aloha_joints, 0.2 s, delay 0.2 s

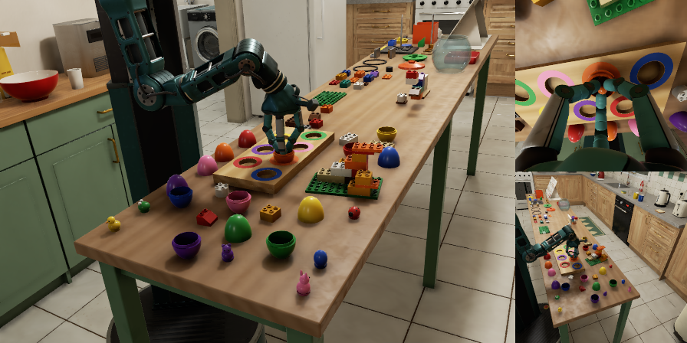R joints -68 4 111 24 -82 145, 172 356 61, 0 0 -100, 30 -95 -1, 11, tips 0 -10 152, 12 7 152, -15 9 152. Torso joints 767. Base. Camera 1240 278 487, -91 1 -41, 4 100 -8
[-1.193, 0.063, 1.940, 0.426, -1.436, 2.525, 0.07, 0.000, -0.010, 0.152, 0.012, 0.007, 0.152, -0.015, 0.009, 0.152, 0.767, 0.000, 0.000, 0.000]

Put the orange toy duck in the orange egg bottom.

[-1.193, 0.063, 1.941, 0.426, -1.436, 2.525, 0.08, 0.000, -0.011, 0.152, 0.013, 0.007, 0.152, -0.016, 0.009, 0.152, 0.767, 0.000, 0.000, 0.000]
